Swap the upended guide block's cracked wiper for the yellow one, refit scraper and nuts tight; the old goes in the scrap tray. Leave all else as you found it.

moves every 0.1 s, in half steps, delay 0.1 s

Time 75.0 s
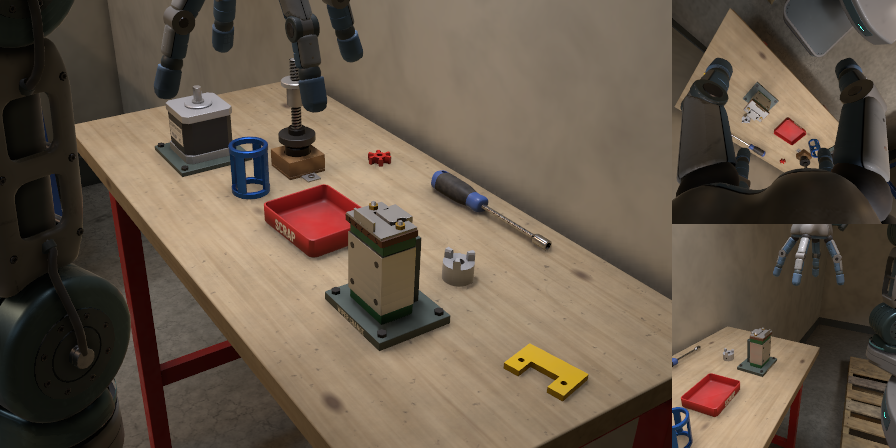C530 R485561431500600500448500586161t500407658i593500658m500593658r407500658e447527378

hold
R506510506500492500500
R518524516500480500500
R532542531500464500500
R546560546500450500500
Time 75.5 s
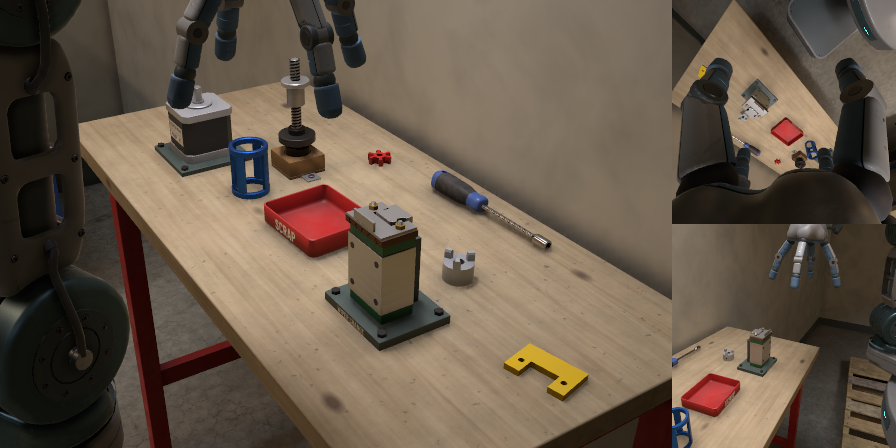C530 R487565434500600500440500580161t500407658i593500658m500593658r407500658e448527379

R554572555500440500500
R557576558500436500500
R558576556501436498500
R556574555503438499500
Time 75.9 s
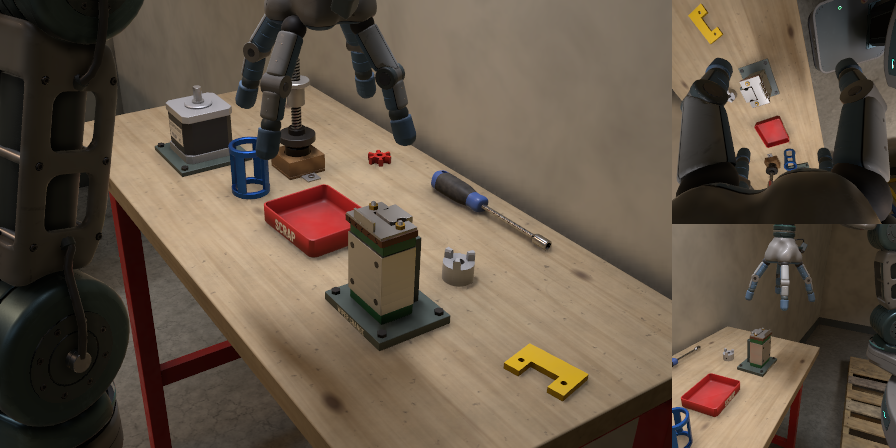C530 R499580445499600499411500546161t500407658i593500658m500593658r407500658e455529389

R546564546503446499500
R535546536503460499500e541532523
R523526522503476499500e530530511
R510510507e514514502
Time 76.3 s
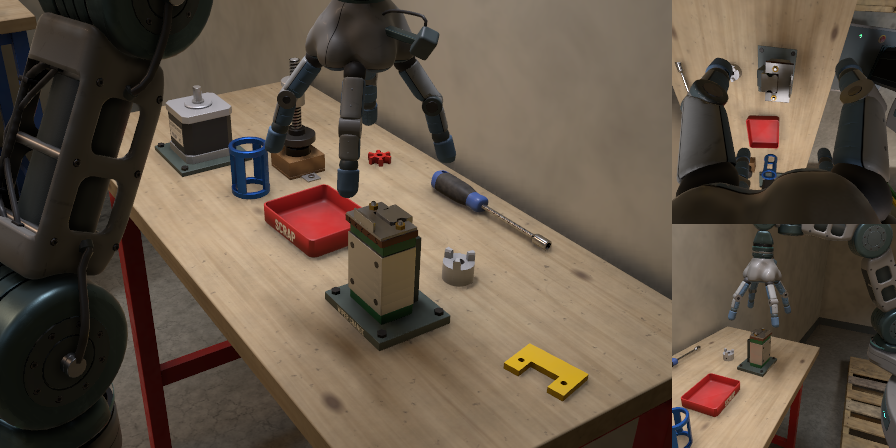C530 R508593455499600499401500510161t500407658i593500658m500593658r407500658e466536398

hold
hold
hold
hold
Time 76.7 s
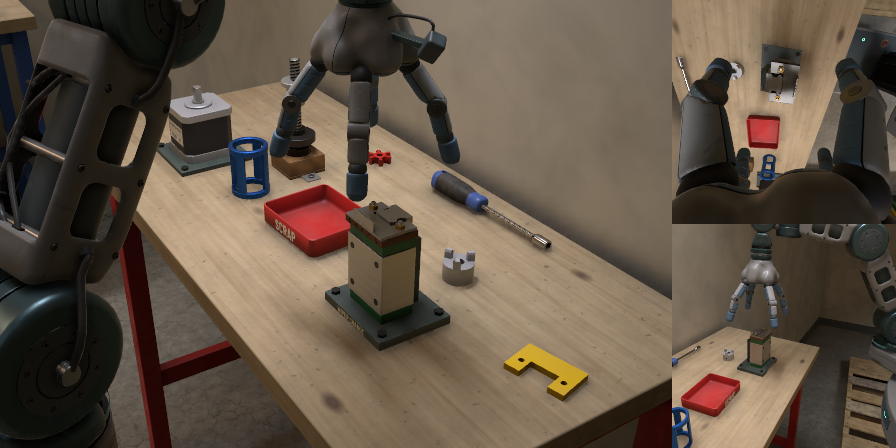C530 R508593455500600500400500510161t500407658i593500658m500593658r407500658e466537398

hold
Ri506500497r494500497
Ri517500491r483500491
Ri519500490r481500490
Ri521500487r479500487
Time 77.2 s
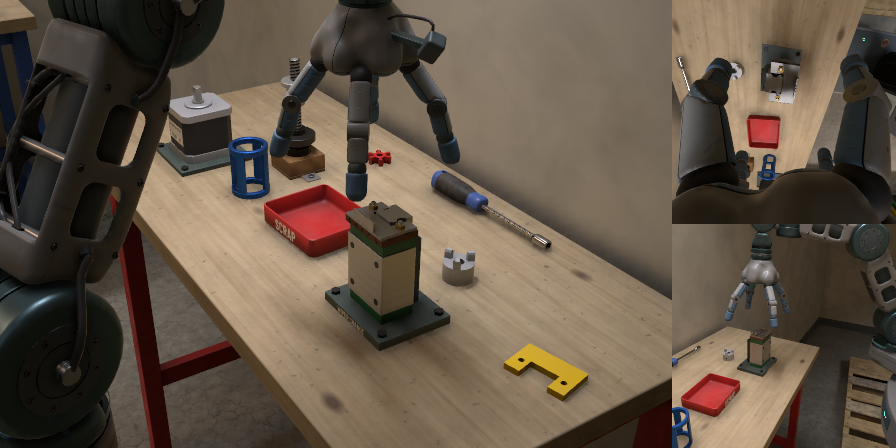C530 R508593455500600500400500510161t500407658i606500651m500593658r394500651e466537398

Ri517500488r483500488
Ri513500490r487500490
hold
hold
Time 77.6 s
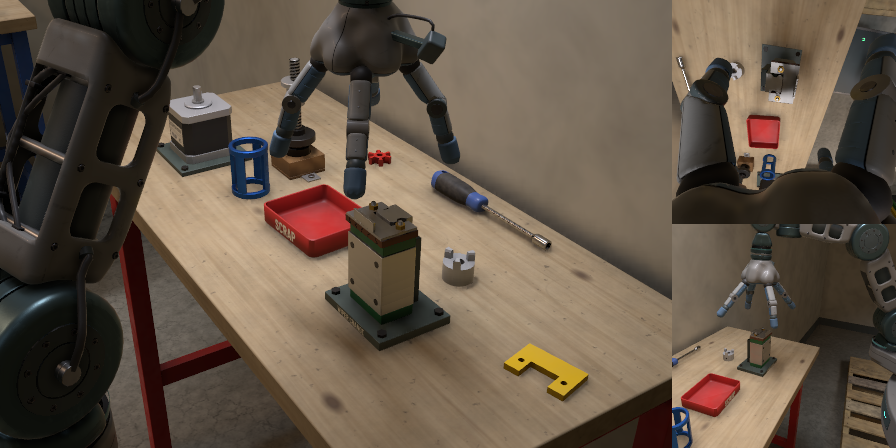C530 R508593455500600500400500510161t500407658i622500640m500593658r378500640e466537398

R500502500500506500500t500507500m500493500
R502502501500514500500t500512500m500488500
R502504501500522500500t500511500
R502506501500530500500t500511499m500489499
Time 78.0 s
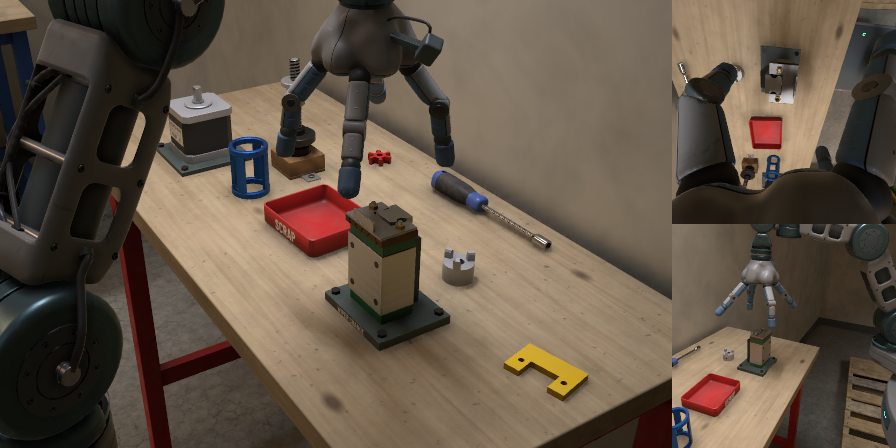C530 R509594455500600500402500519147t500417658i624500638m500583658r376500638e466537398

R502506501500538500500t500511500m500489500
R502508501500544500500t500511500m500489500
R504508501500546500500t500512500m500488500
R504508501500548500500t500512500m500489500
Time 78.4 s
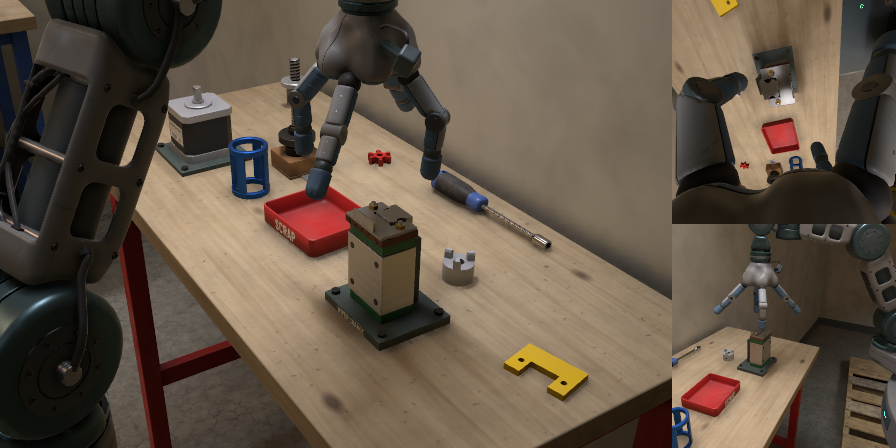C530 R509595455500600500411500545125t500429658i624500638m500573658r376500638e466537398

R504510501500550500500t500511500m500489500
R504510501500550500500t500512500m500489500
R504508501500550500500t500512500m500489500
R504508501500550500500t500512500m500489500
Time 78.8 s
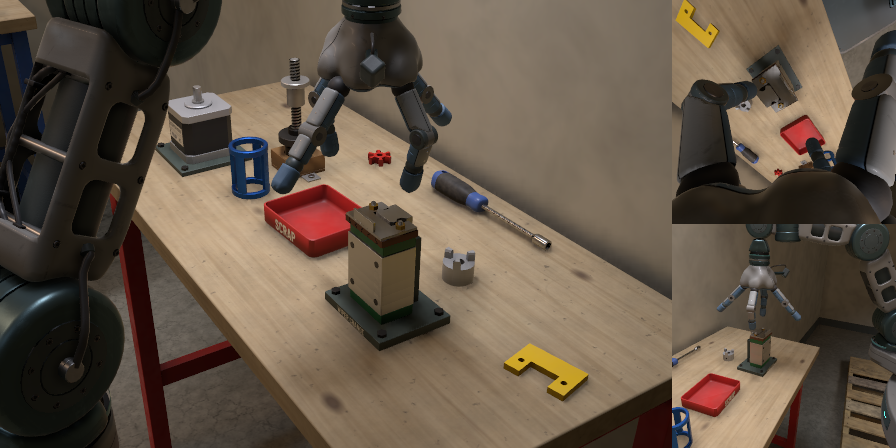C530 R510597455500600500438500578094t500445658i624500638m500558658r376500638e465537399

R504510501500548500500t500512493m500488500
R504510499500548500500t500512483m500488494
R504508499500550500500t500512476m500488486
R504508501500550500500t500512477m500489479
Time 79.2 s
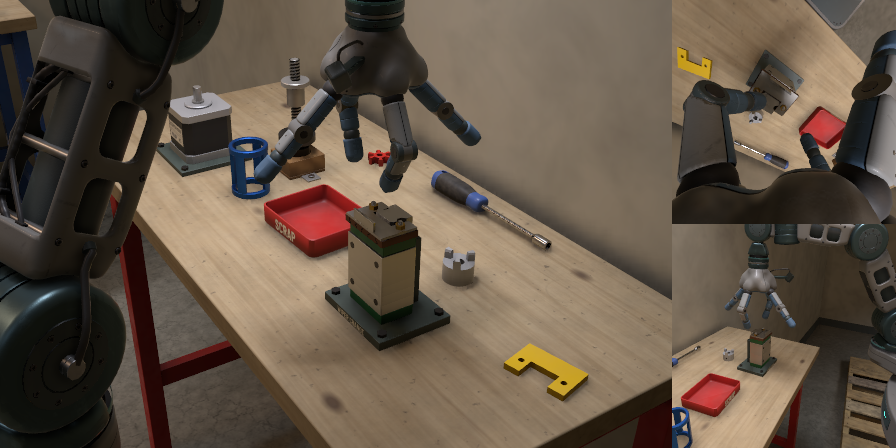C530 R511599455500600500466500594068t500459647i624500638m500546655r376500638e466537399

R504510501500548500500t500511485m500488474
R504510501500546500500t500510493m500489481
R504506501500540500500t500509498m500489489
R502506501500532500500t500512499m500490496
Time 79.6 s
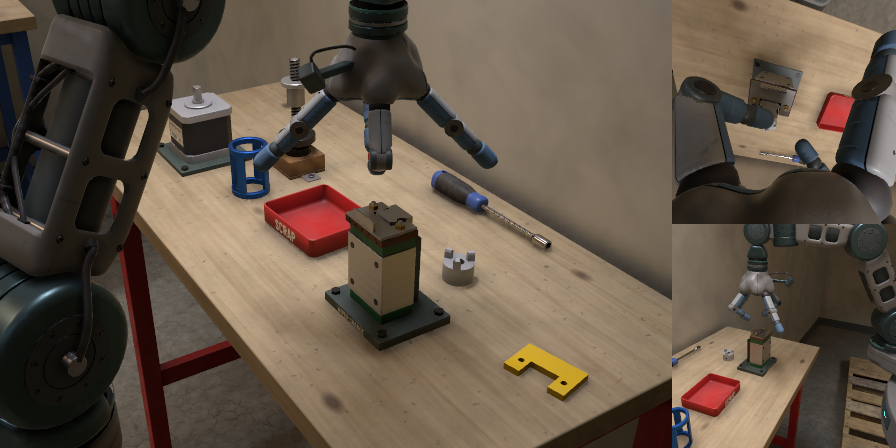C530 R512601456500600500505500600037t500474628i624500638m500531629r376500638e466536400

R503506499500524500500t500505500m500487499
R503506499500516500500t500505500m500489500
R500516500500508500500t500503500m500495500
R500530500t500501500m500499499
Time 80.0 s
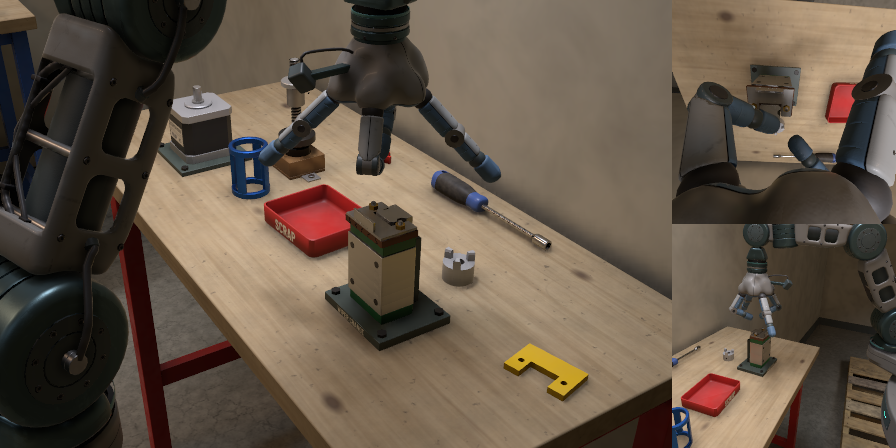C530 R512603456500600500518500598018t500482628i624500638m500518628r376500638e466536400

R500536500t500504498i499500501m500496497r501500501
R500532500t500501500i500500499m500499500r500500499
R500520500t500502498i499500501m500496497r501500501
R500510500t500499501i501500499m500500501r499500499
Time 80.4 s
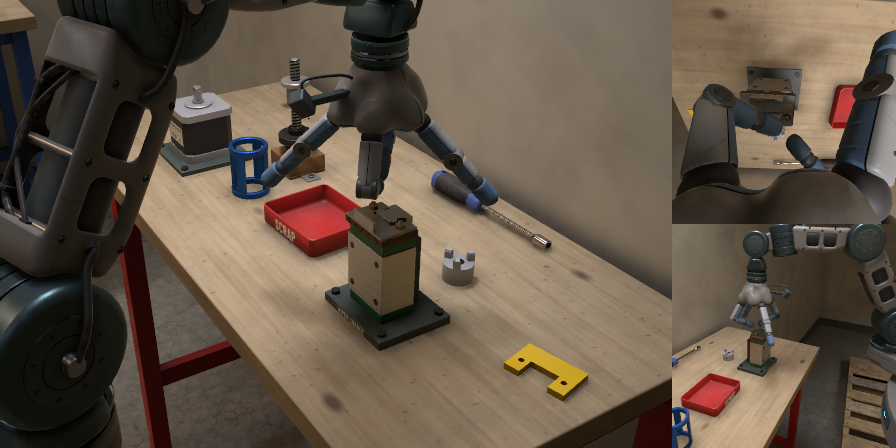C530 R512610456500600500518500598014t500484627i623500639m500517627r377500639e467537400

R500504500
hold
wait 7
R498502499
R496508501
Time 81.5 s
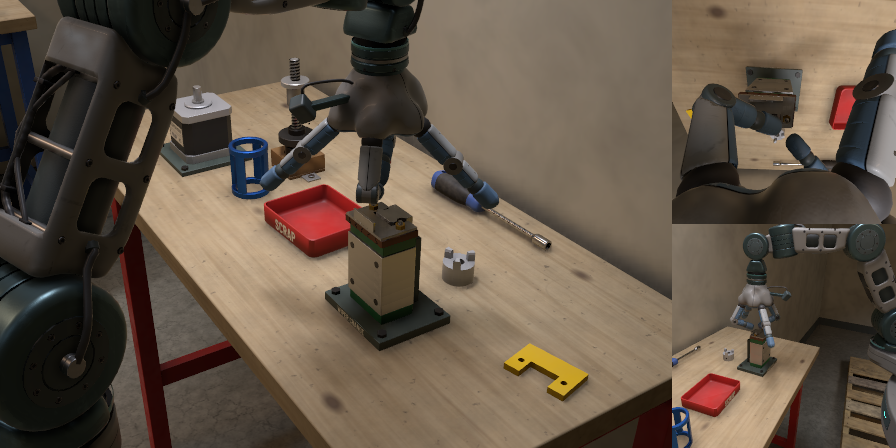C530 R512611456500600500518500598014t500483628i624500638m500517627r376500638e467537400

R495510503
R497510503
R497510501
R498510499
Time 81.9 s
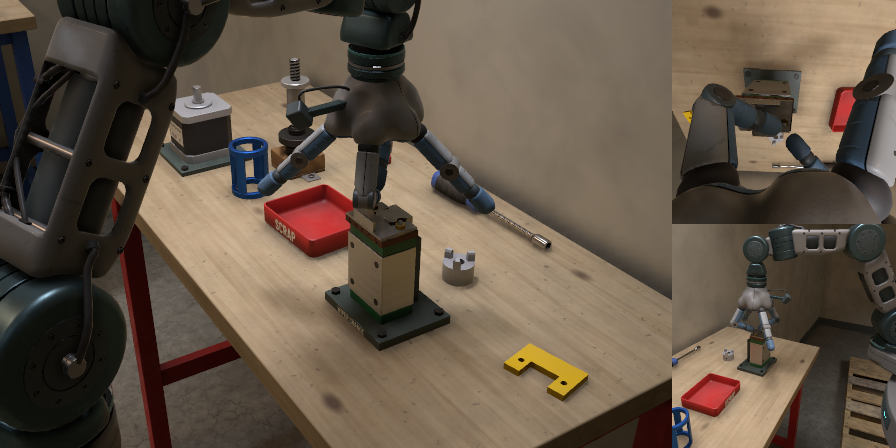C530 R511613456500600500518500598014t500483628i624500638m500517627r376500638e467537401

R500510500
R500510500
R500508500
R500506500
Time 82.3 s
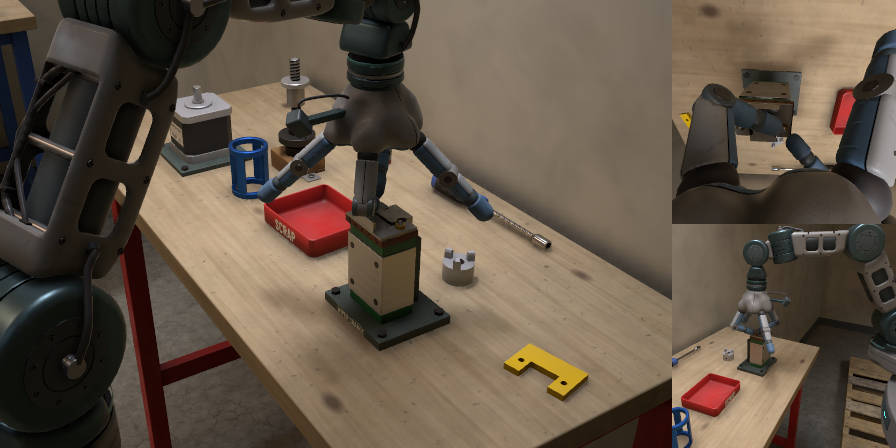C530 R511615456500600500518500598014t500483628i624500638m500517627r376500638e467538401

R500504500
hold
R500504500
hold
R500500500
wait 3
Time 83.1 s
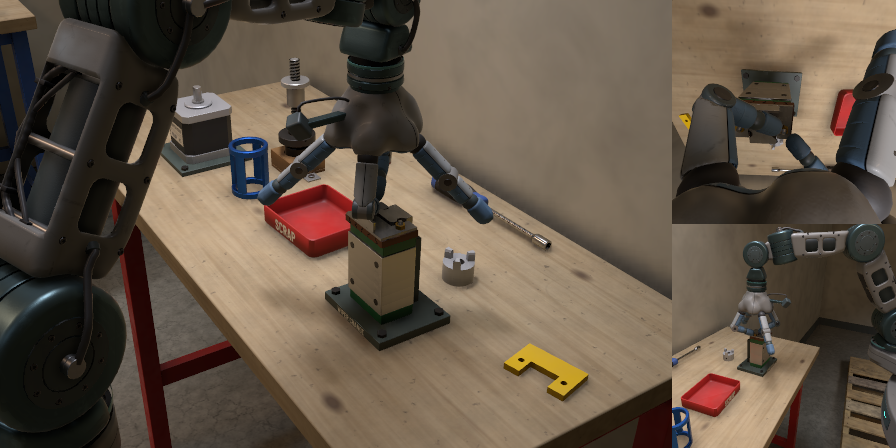C530 R511615456500600500518500598014t500484627i624500638m500517627r376500638e467538401

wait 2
Rt500505500m500495500
hold
Rt500505500m500495500
Rt500505500m500495500
Rt500505500m500495500
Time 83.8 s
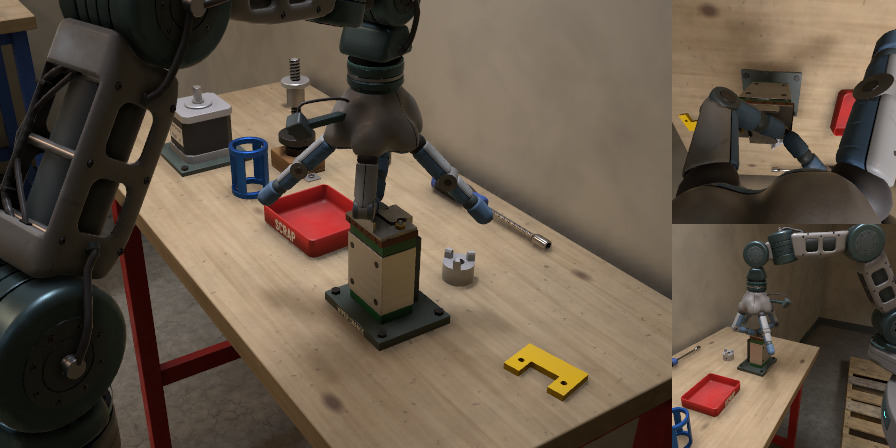C530 R511615456500600500518500598004t500489627i624500638m500512627r376500638e467538401

Rt500500499m500499500
Rt500504495i498500502m500493493r502500502
Rt500508490i495500504m500487485r505500504
R500500500500492500500t500511488i493500506m500483481r507500506
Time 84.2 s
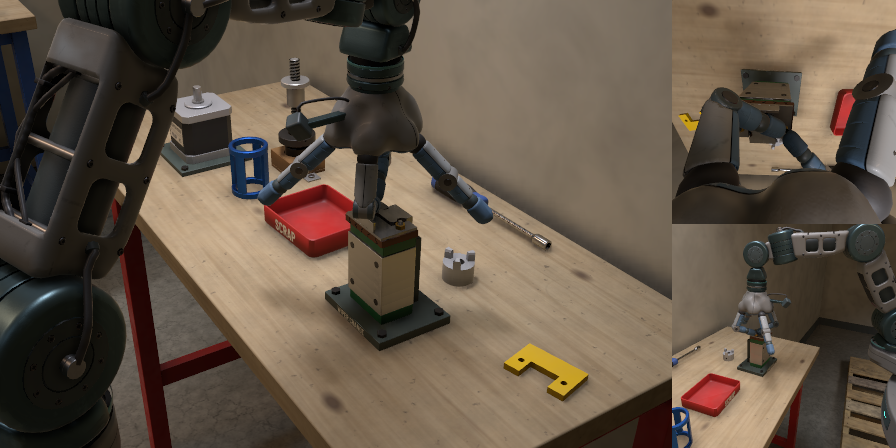C530 R511615456500600500518500598003t500489628i624500639m500511628r376500639e467538401

R500500500500452500500i493500506r507500506
R500500500500408500500t500512488i493500505r507500505
R500500500500386500500i493500505r507500505
R500500500500382500500i493500505r507500505
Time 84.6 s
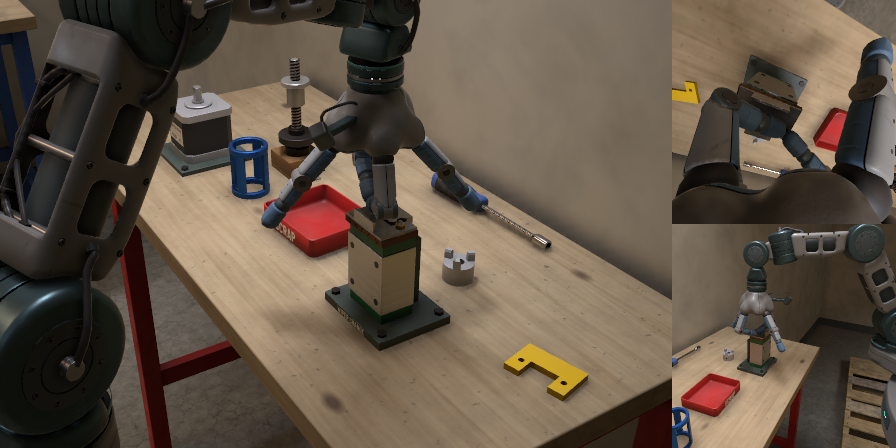C530 R511615456500600500462500592003t500489628i614500646m500511628r386500646e467538401

R500500500500382500500i493500505r507500505
R500500500500382500500i493500505r507500505
R500500500500382500500i493500504r507500504
R500500500500384500500e502510494
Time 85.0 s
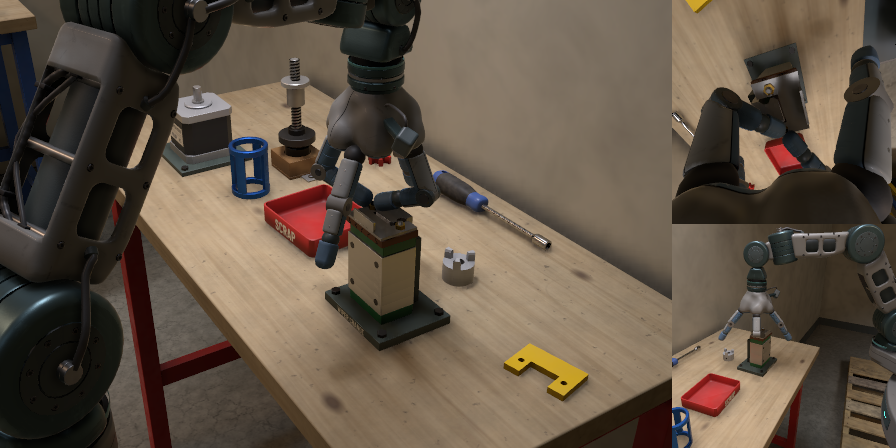C530 R511615456500600500404500529003t500489628i606500652m500511628r394500652e467539400

R500500500500384500500
R500500500500394500500t500509491i498500501m500486486r502500501
R500500500500442500500t500503497i501500500m500495496r499500500
R498500499501500498500t500499500i502500499m500501500r498500499
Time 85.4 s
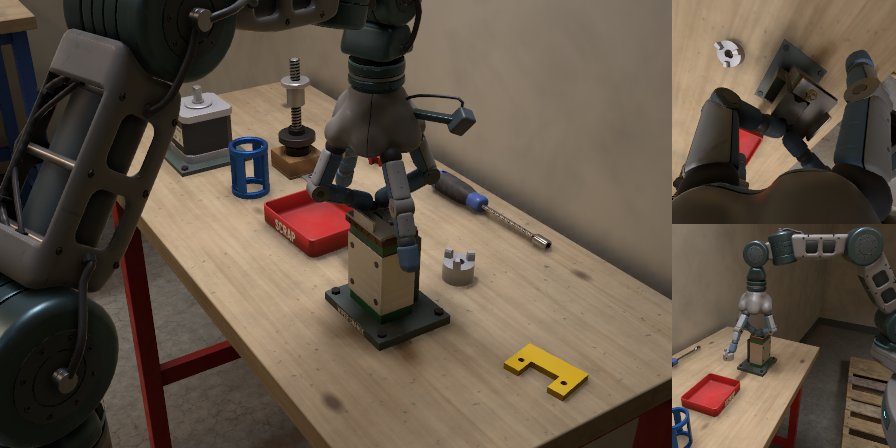C530 R511615456500600500408499461003t500489628i603500653m500511628r397500653e468540400

R498500499501558498500t500497500m500504500
R500500500500600500500t500496500
R502500501502616501500t500497500i503500498r497500498
R499500502502618501500i509500494r491500494
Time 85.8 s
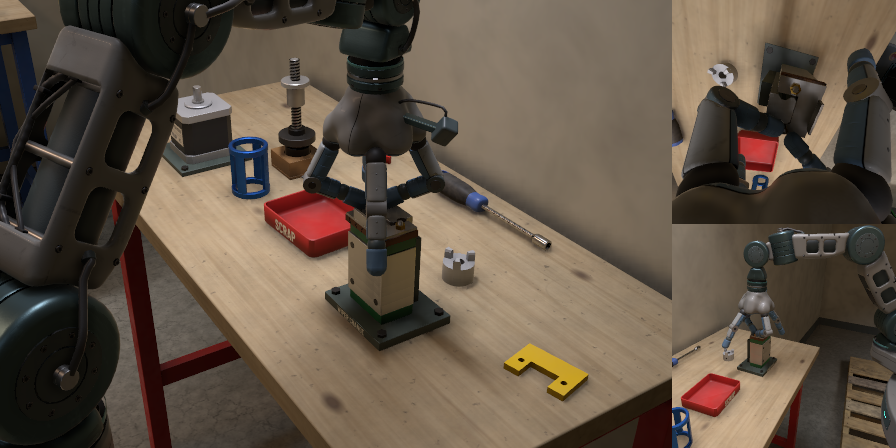C530 R511615456500600500401500511009t500486627i605500652m500514628r395500652e467539400

R498500499500618500500
R500500500500618500500e499500502
R502500501500618500500i506500496r494500496
R501500498500616500500t500505500i511500491m500495500r489500491
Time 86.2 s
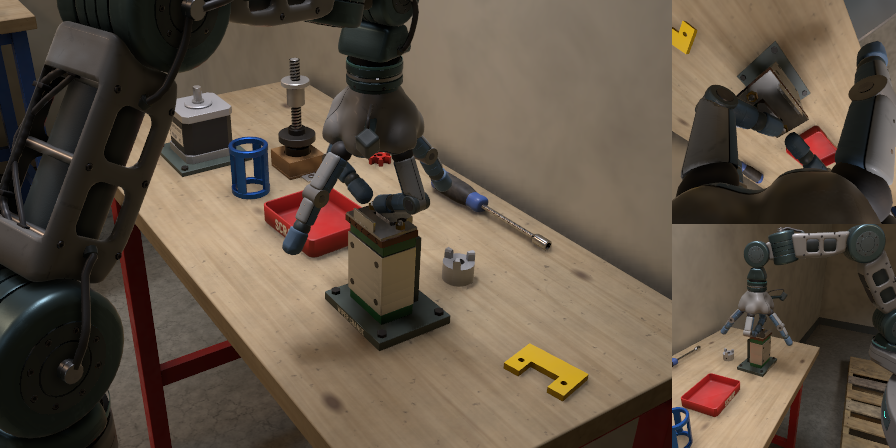C530 R511615456500600500455500589011t500485627i614500646m500515628r386500646e467538400

R500500500500606500500
R499500502500590500500t500505500m500495499
R500500500500550500500t500503500m500495499
R500500500500506500500t500502497m500496496
